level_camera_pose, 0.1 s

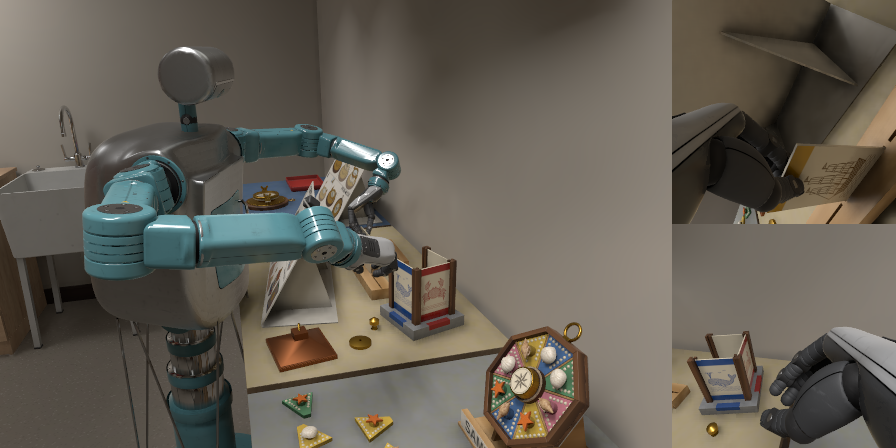R 46 396 917, -9 71 70, 99 0 13, 15, tips 15 32 124, 21 61 125, 4 62 126. L 64 514 1439, 11 87 -49, 98 0 22, 0, tips 15 -39 124, 21 -52 126, 5 -52 125. Base. Camera 648, -1 32 95, 100 4 0
R511599479491571570599500513015t500500500i500500500m500500500 L516628610511587451598500522000t500500500i500500500m500500500 B500500500

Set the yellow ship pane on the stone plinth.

L516626610t502482492i499511496m500506497
